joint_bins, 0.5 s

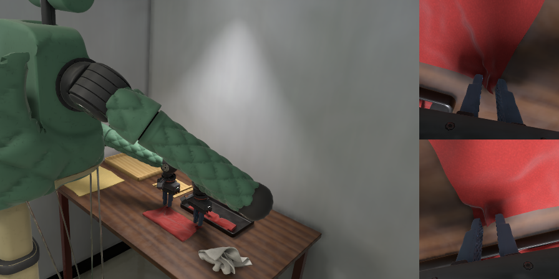R joints 46 43 -86 102 52 -72 67, 614 -172 27, 0 1 -100, 4 100 1, 20. L joints 43 30 -82 98 47 -79 76, 614 37 26, 0 0 -100, -12 99 0, 20. Torso joints 935. Base. Camera -443 -1088 957, 71 60 -35, 67 -74 9

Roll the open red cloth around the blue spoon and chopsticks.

135 135 125 145 131 120 107 76 137 134 123 145 134 121 110 75 128 128 128 128
